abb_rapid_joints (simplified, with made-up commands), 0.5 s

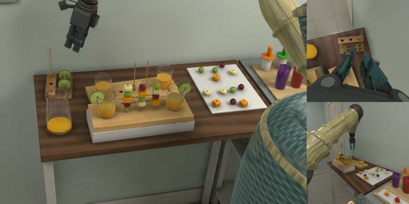R joints 126 3 46 68 -41 -56 6, 921 121 177, 23 18 -96, 60 -80 -1, 24. Torso joints 539. Base. Camera -300 770 955, 62 -51 -59, -60 -80 7
MoveAbsJ [125.6,2.8,46.1,68.1,-40.8,-56.3,6.4], v10, fine, tool0;
g_MoveTo 24.0;
Set_torso [538.8];
Set_base [0.0,0.0,0.0];

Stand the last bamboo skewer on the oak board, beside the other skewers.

MoveAbsJ [119.8,-6.7,44.3,49.6,-38.0,-63.5,9.8], v150, fine, tool0;
Set_base [-0.1,0.0,0.0];
